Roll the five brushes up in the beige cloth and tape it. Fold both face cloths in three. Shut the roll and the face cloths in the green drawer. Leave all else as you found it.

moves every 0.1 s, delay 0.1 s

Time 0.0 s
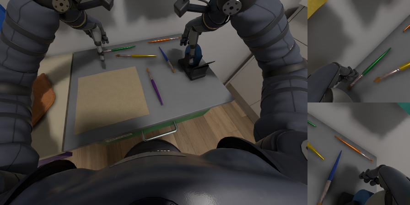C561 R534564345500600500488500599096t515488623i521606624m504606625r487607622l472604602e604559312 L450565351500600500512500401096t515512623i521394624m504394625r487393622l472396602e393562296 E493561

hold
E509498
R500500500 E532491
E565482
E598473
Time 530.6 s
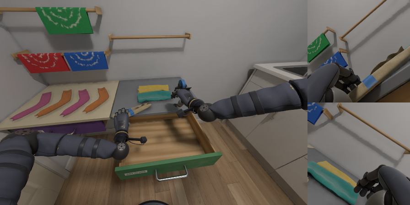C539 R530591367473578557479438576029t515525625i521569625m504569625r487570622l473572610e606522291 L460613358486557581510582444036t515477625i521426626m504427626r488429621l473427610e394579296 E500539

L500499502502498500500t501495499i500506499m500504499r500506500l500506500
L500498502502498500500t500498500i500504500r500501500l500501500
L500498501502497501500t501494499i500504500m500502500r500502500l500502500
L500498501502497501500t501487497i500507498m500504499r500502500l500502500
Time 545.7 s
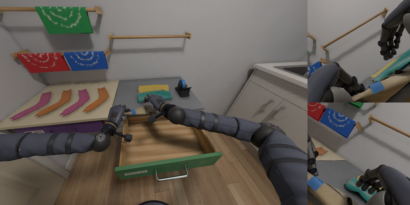C539 R492600365460580545466441573058t515510625i521583625m504583625r487584622l473586609e597579302 L463603357518564575491577436005t517468626i525444627m504450626r488452620l473451609e378567283 E500539

R496503505 L499503500500503500500
R498502502
hold
hold
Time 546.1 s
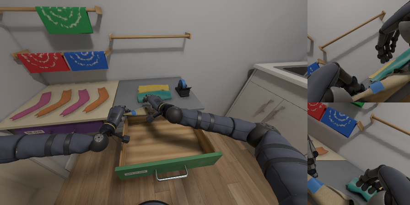C539 R491601366460580545466441573058t515510625i521583625m504583625r487584622l473586609e596580302 L463604357520564574489577437006t517468626i525444627m504449626r488452620l473451609e377567282 E500539

hold
hold
hold
hold
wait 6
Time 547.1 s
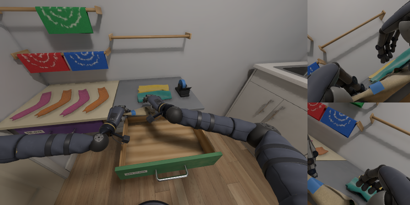C539 R491601366460580545466441573058t515510625i521583625m504583625r487584622l473586609e596580302 L462604357520564574489577437006t517468626i525444627m504449627r488452620l473451609e377567282 E500539

hold
hold
R500501496502499501500t500504500i500496500m500496500r500496500l500496500
R500502493505499503500t500506500i500497500m500499500r500494500l500494500e503510494
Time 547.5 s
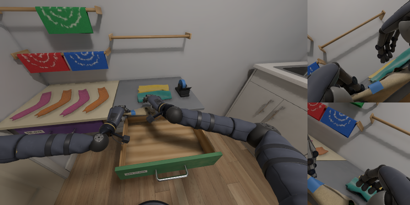C539 R491601365459579546466440573056t515511625i521583625m504582625r487583622l473585609e596581302 L463604357520564574489577437006t517468626i524445627m504448627r488452621l473451609e377567282 E500539

R500504489508500504500t500503500m500497500r500497500l500497500e503518490
R499505486509500504500t500506499i500497500r500495500l500496500 Lt499479494i496514495m500508496r500501500
R499506486510501505500t501512498i500493499m500496499r500496500l500496500 Lt498485496i496511496m500507497
R500506487510501505500t500499500i500499500m500499500r500501500l500501500 Lt498483495
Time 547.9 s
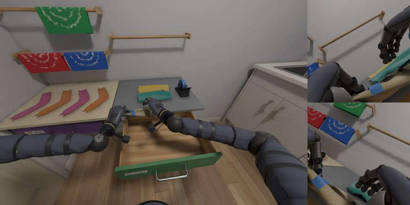C539 R490603360455570556470429564044t515520624i521577625m504579625r487577622l473579609e598590296 L463604357520564574489576437006t517468626i523447626m503448627r487451621l473451609e377567282 E500539

R500509491509501504500 Lt499483495
R499511496508502503500
R498513498507503502500t500497500
R498512498506503502500
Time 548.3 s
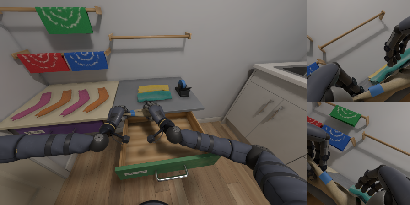C539 R490607358454560565475421556049t515515624i521579625m504579625r487580622l473581609e596601290 L462604357520564574489576437006t517469626i521448626m503448627r487451621l473451609e377567282 E500539

R499511500505503501500
R499509502504502501500
R499505505e496504499
R499503506e497499502
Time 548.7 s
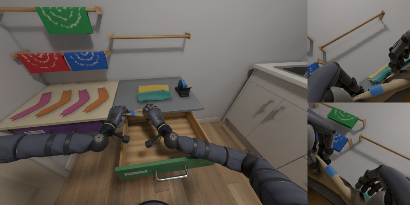C539 R489610359455556569478417552049t515515624i521579625m504579625r487580622l473581609e593606287 L462604357520564574489577437006t517469626i521448626m503448627r487451621l473451609e377567282 E500539

R500502506e498499503
R500502504e498500502
R500500503e499500501
R500499501501500500500e499500500
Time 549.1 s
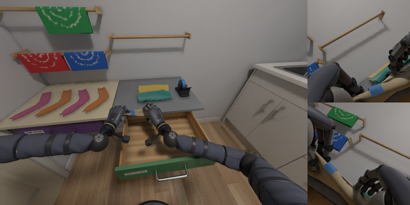C539 R489611361455556569478417552049t515515624i521579625m504579625r487580622l473581609e593606288 L463604357520564574489577437006t516469626i521448626m503448627r487451621l473451609e377567282 E500539

hold
hold
hold
hold
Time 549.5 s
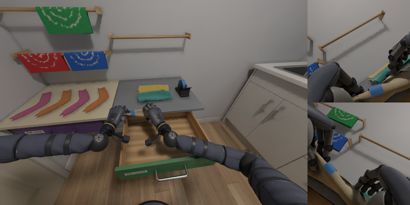C539 R489611361455555570478417551049t515515624i521579625m504579625r487580622l473581609e593606288 L462604357520564574489577437006t516469626i521448626m503448627r487451621l473451609e377567282 E500539

hold
hold
R500500500
Rt500505500i500495500m500495500r500495500l500494500
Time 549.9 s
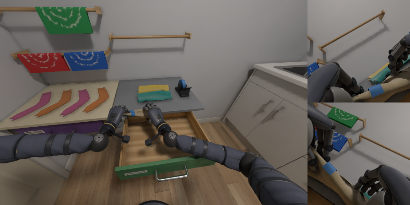C539 R489611361455555570478417551049t515515624i521579625m504579625r487580622l473581609e593606288 L462604357520564574489577437006t516469626i521448626m503448627r487451621l473451609e377567282 E500539

hold
Rt500505500i500495500m500495500r500495500l500494500
Rt500504500i500495500m500495500r500495500l500494500
Rt500504500i500495500m500495500r500495500l500494500
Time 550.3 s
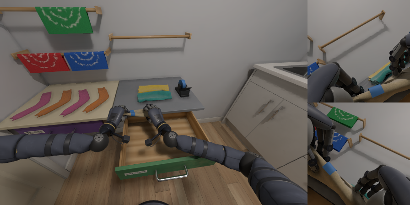C539 R489611361455555570478417551038t515520624i521573625m504573625r487573622l473574609e593606288 L463604357520564574489577437006t516469626i521448626m503448627r487451621l473451609e377567282 E500539

Rt500504500i500495500m500495500r500495500l500495500
Rt500504500i500495500m500495500r500495500l500495500
Rt500505500i500495500m500495500r500495500l500495500
Rt500505500i500494500m500494500r500495500l500495500
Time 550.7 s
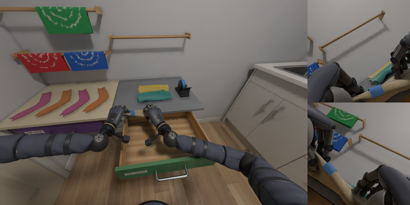C539 R489611361455555570478417551029t515524625i521566626m504569626r487567622l473567609e593606288 L463604357520564574489577437006t516469626i521448626m503448627r487451621l473451609e377567282 E500539

Rt500505500i500494500m500494500r500495500l500495500
Rt500506500i500494500m500494500r500495500l500496500
Rt500506500i500494500m500494500r500495500l500496500
Rt500506499i500493499m500494499r500495500l500496500
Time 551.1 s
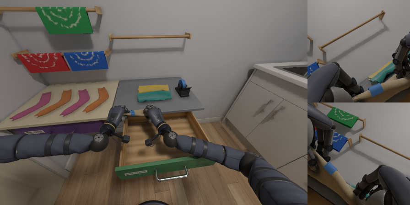C539 R489611361455555570478417551017t515530625i521561626m504562626r487560622l473561609e593606288 L462604357520564574489577437006t516469626i521448626m503448627r487452621l473451609e377567282 E500539

Rt500507499i500492499m500493499r500495500l500496500
Ri500492499m500493499r500494500l500496500
Rt500501500i500497499m500494499r500494500l500496500
Rt500503500i500496499m500498499r500494500l500495500
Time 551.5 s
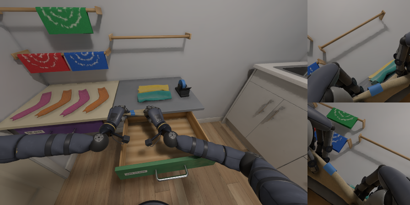C539 R489610361454555570478417551012t515531625i521557627m504557627r487553622l473556609e593606288 L462604357520564574489577437006t516469626i521448626m503448627r487452621l473451609e377567282 E500539

Rt500510497i500492497m500496498r500495500l500495500
Rt501517495i499489496m500494497l500496500
Rt501522493i499486495m500493497
Rt501518494i499488496
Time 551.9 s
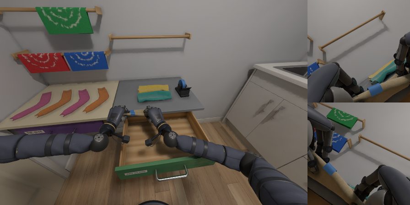C539 R489610361454555570478417551009t516532625i521556626m504555625r487549622l473551609e593606288 L462604357520564574489577437006t516469626i521448626m503448627r487452621l473451609e377567282 E500539

R499502502t500511497i500492498m500498499
R499501503t500509498
R499500504499500500500 Lt500480494i499511496m501507496
Rm500498500r500499499l500499500 Lt500477493i499512495r500501500
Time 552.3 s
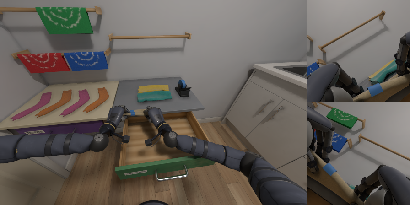C539 R489610361454555570478417552008t516532625i522555626m504554625r487549622l473551609e593606288 L462604357520564574489577437006t516469626i521448626m503448627r487452621l473451609e377567282 E500539

R499500503 Lt501475492i499513495m501508496
R499500503500501499500t500511497i499493498 Lt501473491i498514495m501508496r501502499
R500499504r500499500l500499500 Lt501471490i498515494m501509496
Rt500512497i499493498
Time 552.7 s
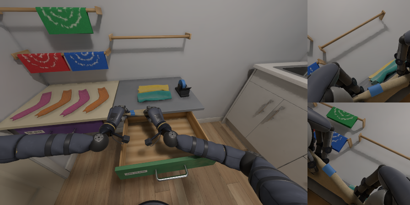C539 R489609361455556570478418552007t516531625i521554626m504553625r487548621l473550609e593605289 L462604357520564574489577437002t516467626i523449626m504451626r488453621l473451609e377567282 E500539

R499499504500500500500
Li491514494
R499498504500500500500m500499500
hold
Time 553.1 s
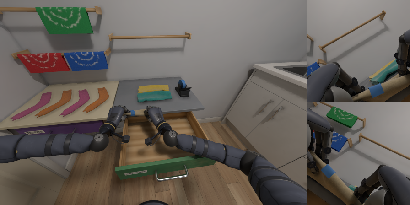C539 R489609361455556569478418553007t517531625i521552626m504552625r487547621l473549609e593605289 L462604357520564574489577437000t514466625i519449626m504453625r488454620l473451609e377567282 E500539

R500498504 Li501516494
Rt499513497
R500499504500500499500
Li493515494
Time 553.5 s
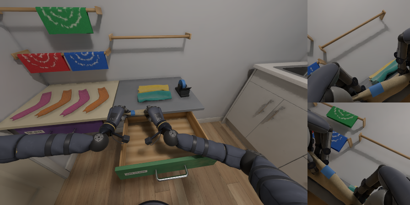C539 R489609361455557569477418553007t516530626i521552626m504552625r487547621l473549609e593604289 L462604357519564574489577437000t516466625i528449626m504453625r488454620l473451609e377567282 E500539

Ri500494498m500499499
R499499503t499514496
Rm500499500
hold
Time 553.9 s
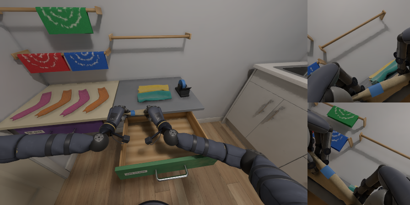C539 R489609361455557568477419553007t517530626i521552626m504551624r487547621l473549609e593604290 L462604357520564574489577437000t515465625i525448626m504453625r488454620l473451609e377567282 E500539

hold
L501500499
hold
hold
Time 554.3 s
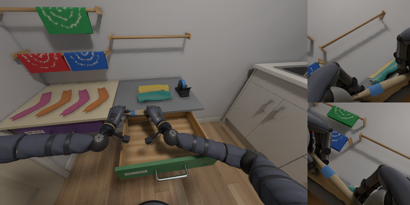C539 R489609361455557568477419553007t517529626i521552626m504551625r487547621l473549609e593604290 L462604357519564574489577437000t516465625i525448626m504453625r488454620l473451609e377567282 E500539

hold
hold
hold
hold
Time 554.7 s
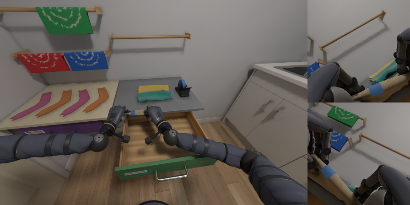C539 R489609361455557568477419553007t517529626i521552626m504551625r487547621l473549609e593604290 L462604357519564574489577437000t516465625i525448626m504453625r488454620l473451609e377567282 E500539

hold
hold
hold
hold
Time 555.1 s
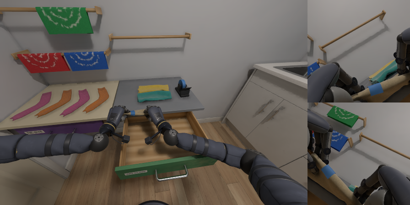C539 R489609361455557568477419553007t517529626i521552626m504551625r487547621l473549609e593604290 L462604357519564574489577437000t516464625i525448626m504453625r488454620l473451609e377567282 E500539

hold
hold
hold
hold
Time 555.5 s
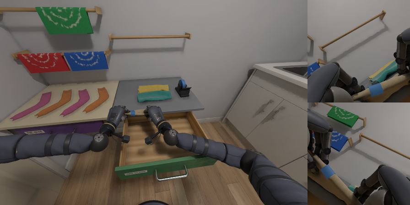C539 R489609361455557568477419553007t517529626i521552626m504551625r487547621l473549609e593604290 L462604357519564574489577437000t516464625i525448626m504453625r488454620l473451609e377567282 E500539

hold
hold
hold
hold
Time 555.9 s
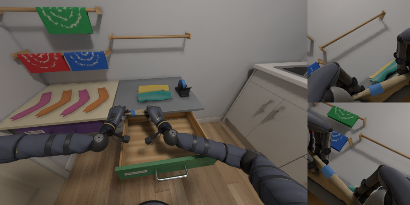C539 R489609361455557568477419553007t517529626i521552626m504551625r487547621l473549609e593604290 L462604357519564574489577437000t516464625i525449626m504453625r488454620l473451609e377567282 E500539

hold
hold
hold
hold
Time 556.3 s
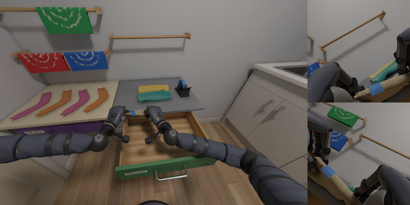C539 R489609361455557568477419553008t517529626i521552626m504551625r487547621l473549609e593604290 L462604357520564574489577437000t516464625i524449626m504454625r488454620l473451609e377567282 E500539

Rt499516496
hold
Rt499517496
Rt500518495i499493497m500499499
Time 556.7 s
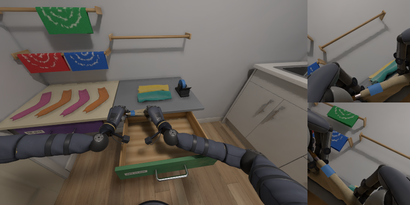C539 R489609361455557568477419553008t517529626i521552626m504551625r487547621l473549609e593604290 L462604357520564574489577437000t516464625i524450626m504453625r488454620l473451609e377567282 E500539

hold
Rt499516496i499494498
hold
Rt499516496
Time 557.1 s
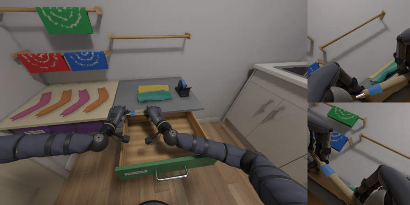C539 R489609361455557568477419553007t517529626i521552626m504550624r487547621l473549609e593604290 L462604357520564574489577437000t516464625i524450626m504453625r488454620l473451609e377567282 E500539

Rt499517496i500493498
Rt499516496i500494498
hold
Rt499518495i499493497
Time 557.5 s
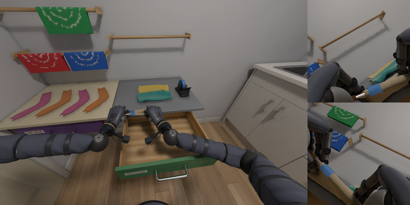C539 R489609361455557568477418553007t517529626i521552626m504550624r487547621l473549609e593604290 L462604357520564574489577437000t516464625i524450626m504453625r488454620l473451609e377567282 E500539

Rt499519495i499492497m500499500 Lt502478491
R500498503t499520495 Lt501482494i496511496m500503498r499499500
R500497502500501500500t499516496i500493498 L501501501t501485495i496510496
R499495502499501500500t499515496i500494498 Lt500488496i497508497m500502499r500499501
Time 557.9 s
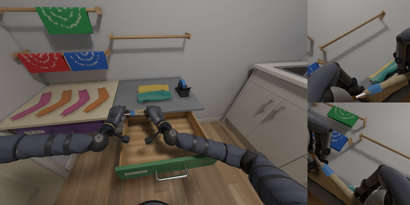C539 R489608361455558568477419553006t517530626i521552626m504550624r487547621l473549609e593604290 L462604357520564574489577437000t516463625i523450626m504453625r488453620l473451609e377567282 E500539

R499494501499500499500 L500501502t500489497r500499501
R499493502499500499500t499515496 L500501503t500490497i498507497
R499495504t499513497i499496498m500501500 L499501505t500490497m500501499
R498498505 L499501507501500500500t500491498i499506498
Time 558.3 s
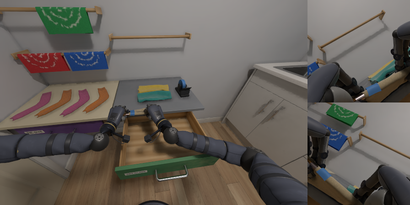C539 R489606362456559567477420555006t515530626i521552626m504550624r487547621l473549609e593602291 L462604358520564574489577437000t516467625i521449626m504453625r488452621l473451609e377567282 E500539

R498498507 L499501508
R498499509 L499502509501500500500
R498500510 L499502509501500500500
R498500509 L499502509501500500500m500501500
